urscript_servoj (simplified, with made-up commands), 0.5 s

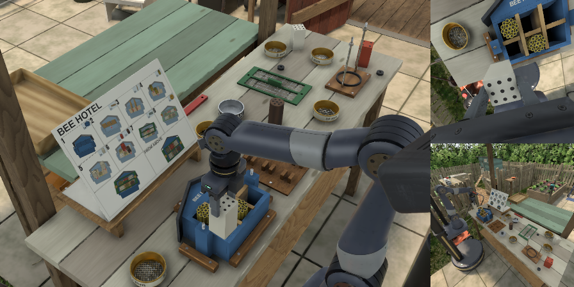R joints -6 7 96 1 77 8, 393 36 253, 0 1 -100, -5 -100 -1, 51. Torso joints 509. Base. Camera -27 663 1139, 43 -60 -67, -82 -58 0
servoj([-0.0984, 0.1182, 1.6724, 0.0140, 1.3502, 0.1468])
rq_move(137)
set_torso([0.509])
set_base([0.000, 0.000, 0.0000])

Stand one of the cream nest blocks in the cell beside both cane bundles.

servoj([0.0505, 0.2295, 1.6836, 0.0062, 1.2301, -0.0530])
rq_move(150)
